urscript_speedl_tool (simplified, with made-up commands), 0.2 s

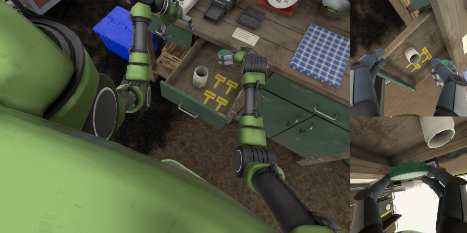R 244 674 587, -45 62 64, -85 -9 -51, 65, tips 0 -43 146, 12 44 147, -12 35 146. L 17 599 640, 29 95 6, 93 -30 20, 98, tips 0 58 145, 12 -57 147, -12 -57 147. Camera 873, 0 93 37, 100 0 0

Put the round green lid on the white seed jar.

right: speedl(in_tool([0.040, 0.175, 0.119, -0.34, 0.07, -0.27]), a=5)
right: rq_move(153)
right: set_thumb([0.000, 0.000, 0.000])
right: set_index([0.000, 0.000, 0.000])
right: set_middle([0.000, 0.000, 0.000])
left: speedl(in_tool([0.000, 0.000, 0.000, 0.00, 0.00, 0.00]), a=5)
left: rq_move(57)
left: set_thumb([0.000, 0.000, 0.000])
left: set_index([0.000, 0.000, 0.000])
left: set_middle([0.000, 0.000, 0.000])
